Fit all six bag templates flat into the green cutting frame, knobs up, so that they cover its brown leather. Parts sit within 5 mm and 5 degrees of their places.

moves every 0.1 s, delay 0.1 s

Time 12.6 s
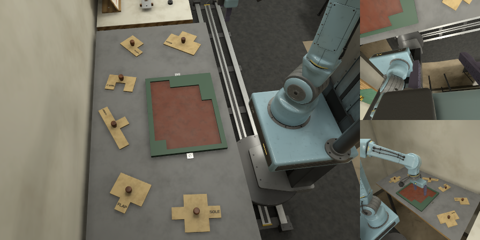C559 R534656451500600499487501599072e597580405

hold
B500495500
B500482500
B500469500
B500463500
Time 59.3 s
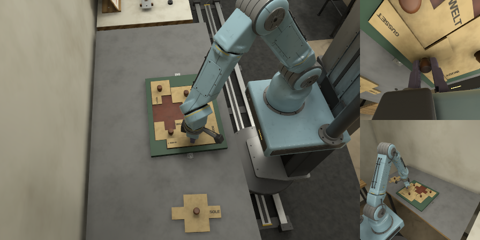C559 R507722366500600500527500596019e542602392

hold
hold
R500501500500500500514
hold
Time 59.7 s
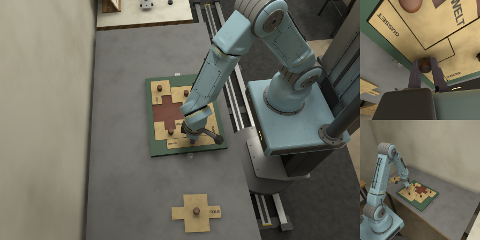C559 R507722366500600500527500596019e542602392

hold
hold
R500499500
R499495498
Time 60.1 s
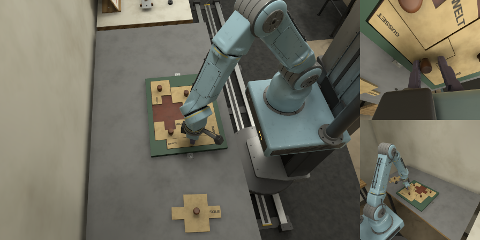C559 R507722366500600500527500596034e542602392

R499489496
R499481496500501500500e509492508
R499475494500503500500
R499478483500509500500
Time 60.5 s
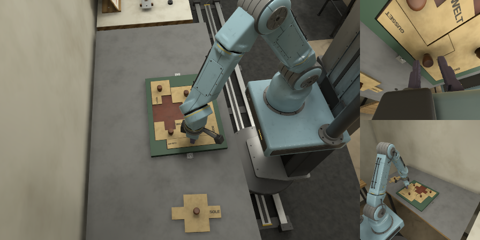C559 R507716364500600500528500596034e546599394

R499484467500514500500
R498492453500518499500
R498496444500522499500
R498499439500523500500
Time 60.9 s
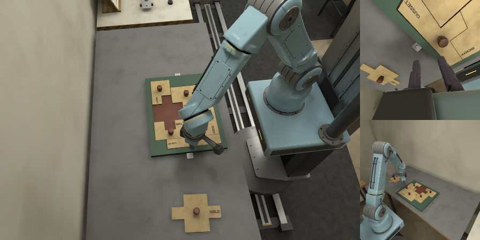C559 R506710352501600500546500589034e548599388

R498500439500522500500
R498503440500522500500
R498507441500522500500
R498510446499521501500
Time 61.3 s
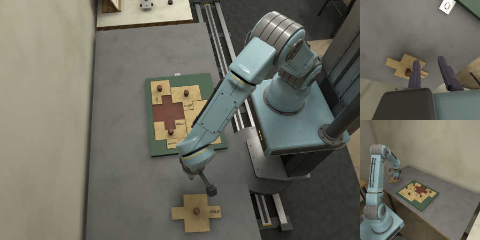C559 R506711321501600500576499565034e549611365

R498511453499518501500
R499510466499513500500
R499509478499508500500
R499505490500504500500
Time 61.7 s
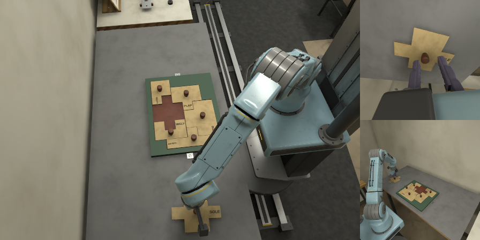C559 R505715303501600500590499544034e550620354

hold
hold
hold
hold
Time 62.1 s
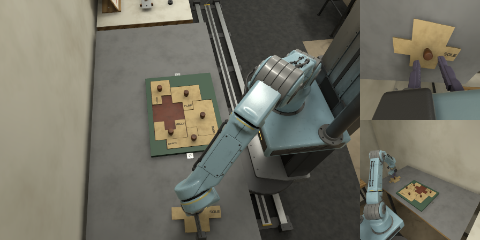C559 R505716302501600500591499542034e550621353

R500505500
R501510501
R501515501
R501516501
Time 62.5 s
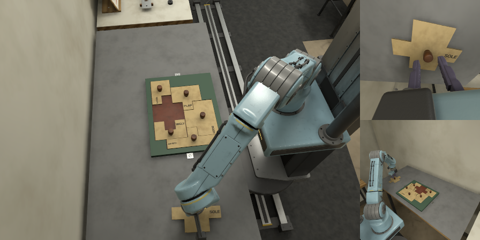C559 R505719302501600500591499542034e549622352

R503514501
R504509502e497501501
R503504501
hold
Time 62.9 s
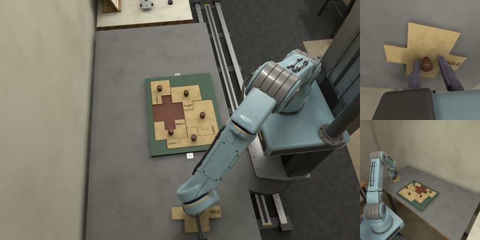C559 R507724303501600500591499542034e548623352

hold
R500499500500500500476
hold
hold
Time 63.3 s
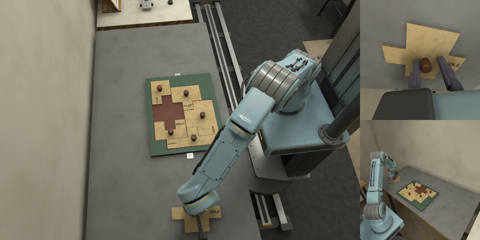C559 R507724302501600500591499542033e548623352

hold
hold
hold
hold
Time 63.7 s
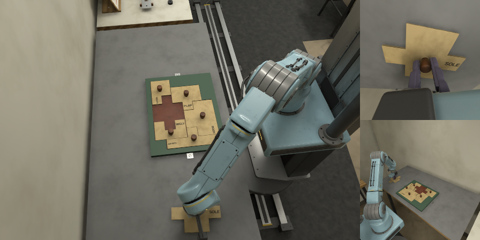C559 R507724303501600500591499542020e548623352

hold
R500494500
R500486501500499500500
R499476505500497500500
R497470512500493500500
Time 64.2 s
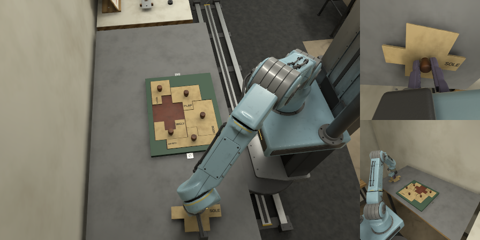C559 R506718303501600500590499544020e549620354

R495472524500487500500
R492477536500482500500
R489485548500476500500
R487492557501472500500
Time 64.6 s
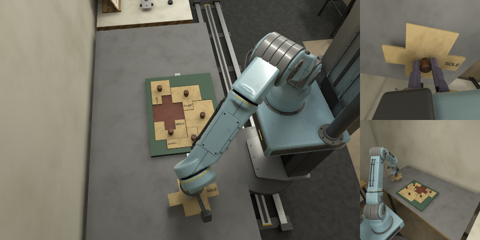C559 R503708318501600500574500567020e548610367

R486497561501471500500
R486499560500471500500
R486500560500470500500
R486500560501470500500
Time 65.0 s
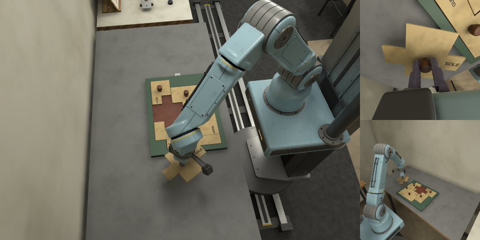C559 R497708345500600499538500593020e544603385

R486500561501470500500
R487500560500471500500
R487500560500471500500
R487500560501471500500e493498544
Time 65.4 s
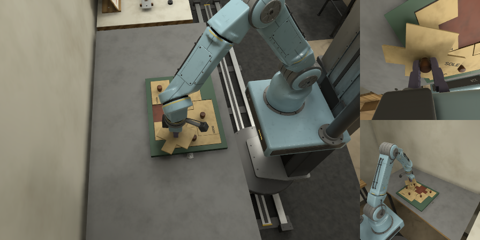C559 R490708371500600499493501600020e540600403

R487501555501473500500e493500541
R489504548500475500500e494502533
R492510535500480500500
R494517526500486500500
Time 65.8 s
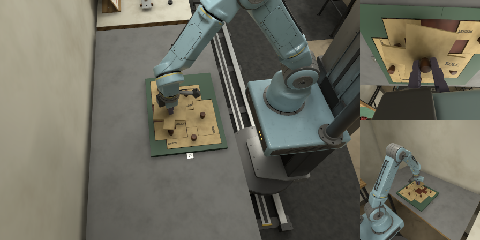C559 R485710392500600500457501590020e537601418

R497521514500493500500
R499521506500497500500
R500513502
hold
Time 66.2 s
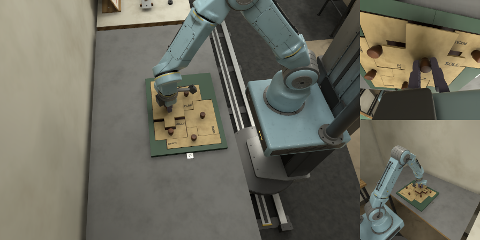C559 R484718396501600499451501587020e532605420

hold
hold
R500502500
R500504500
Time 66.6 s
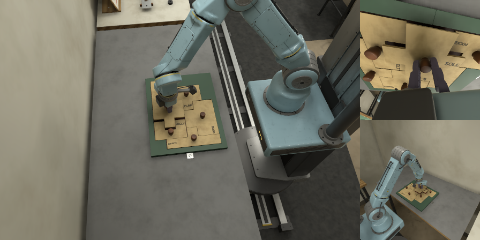C559 R485718396501600499451501587020e532605420

R500505500
R500504500
R500504500
R500505500
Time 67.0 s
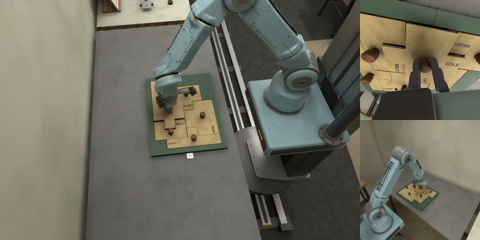C559 R484720396501600499451501587020e531606420

R500505499
R500504499
hold
R501501500
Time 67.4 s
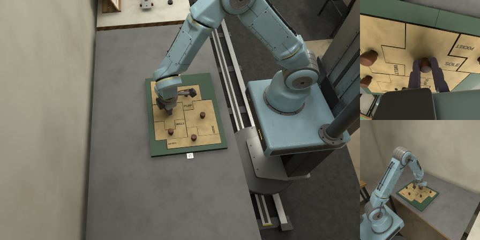C559 R484722396501600500451501587020e530607419

hold
hold
R500501500500500500514
hold
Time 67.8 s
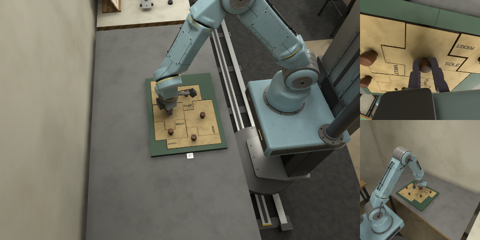C559 R485722396501600500451501587020e530607419

hold
hold
R500499500
R501494498
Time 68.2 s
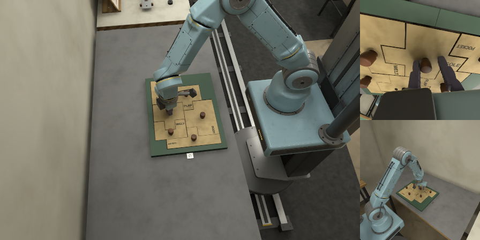C559 R485722396501600500451501587034e530607419

R502488497
R502479497
R503471500
R510460502
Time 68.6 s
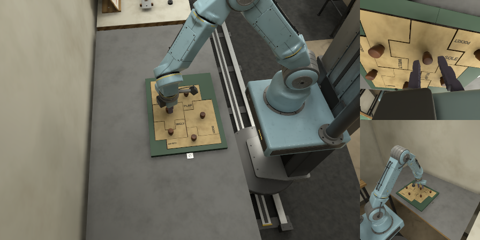C559 R486713395501600500451501587034e536602419

R519455503
R530454503
R538458504
R539464505
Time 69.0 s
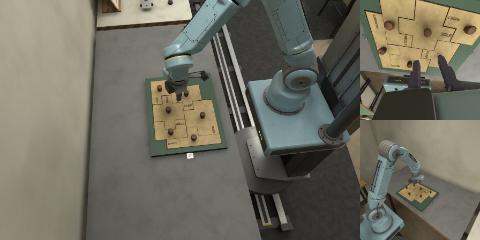C559 R498694397500600500451500587034e556590421

R534473504
R525483503
R516490502
R507496501
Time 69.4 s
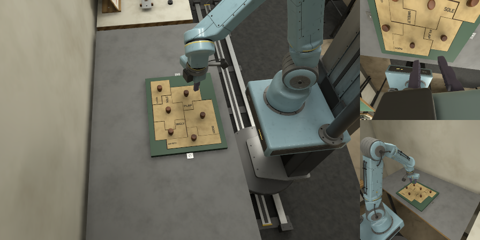C559 R509685398500600500451500587034e569584420

hold
R500500500
hold
hold
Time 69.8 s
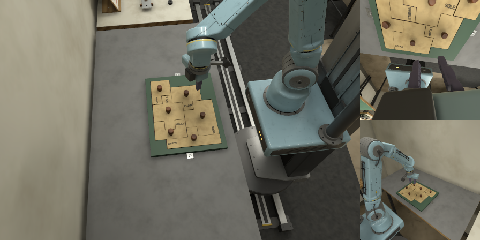C559 R510684398501600500451501587034e571584419

hold
hold
hold
hold
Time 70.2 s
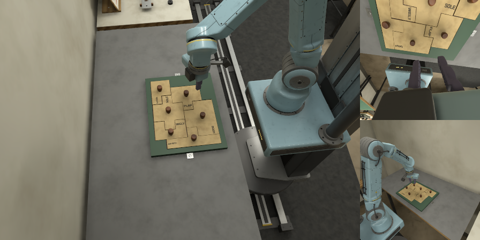C559 R510684398501600500451501587034e571584419

hold
hold
hold
hold
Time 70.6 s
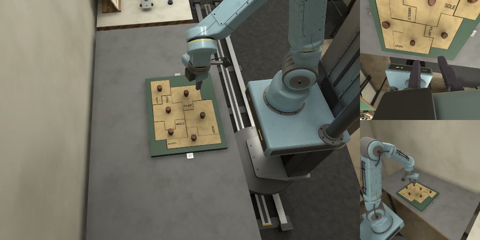C559 R510684398501600500451501587034e571584419

done
